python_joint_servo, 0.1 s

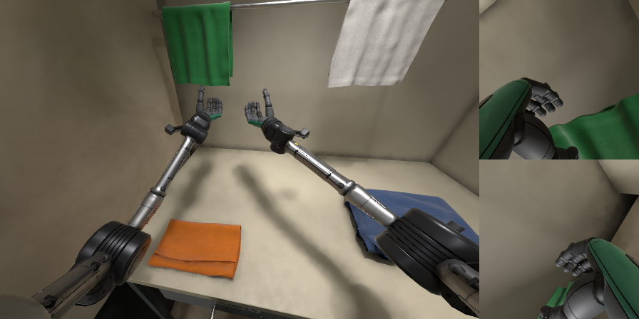R joints 70 12 -58 68 -24 -20 -95, 744 22 1230, 66 22 72, 60 42 -68, 60, tips 15 9 125, 21 84 126, 4 84 125, -13 85 122, -27 87 109. L joints 51 15 -18 79 -16 -25 -135, 756 231 1240, 68 9 72, -73 10 68, 61, tips 15 -9 124, 21 -85 125, 4 -85 125, -13 -85 122, -27 -87 110. Torso joints 288. Base. Head 9 29. Camera 122 3 1364, 83 14 -54, 15 -99 -2
right.servo_j([1.226, 0.205, -1.017, 1.186, -0.415, -0.347, -1.656])
right.gripper.move(0.060)
right.move_thumb(0.015, 0.009, 0.125)
right.move_index(0.021, 0.084, 0.126)
right.move_middle(0.004, 0.084, 0.125)
right.move_ring(-0.013, 0.085, 0.122)
right.move_little(-0.027, 0.087, 0.109)
left.servo_j([0.887, 0.265, -0.318, 1.373, -0.275, -0.436, -2.354])
left.gripper.move(0.061)
left.move_thumb(0.015, -0.009, 0.124)
left.move_index(0.021, -0.085, 0.125)
left.move_middle(0.004, -0.085, 0.125)
left.move_ring(-0.013, -0.085, 0.122)
left.move_little(-0.027, -0.087, 0.110)
torso.move(0.288)
base.move(0.000, 0.000, 0.000)
head.move(0.150, 0.498)

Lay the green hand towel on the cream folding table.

right.servo_j([1.224, 0.207, -1.016, 1.194, -0.415, -0.351, -1.656])
right.gripper.move(0.061)
right.move_thumb(0.015, 0.010, 0.125)
right.move_index(0.021, 0.084, 0.125)
right.move_middle(0.004, 0.085, 0.125)
right.move_ring(-0.013, 0.084, 0.122)
left.servo_j([0.885, 0.267, -0.319, 1.378, -0.273, -0.439, -2.355])
left.move_little(-0.027, -0.086, 0.109)
base.move(0.015, 0.038, 0.034)
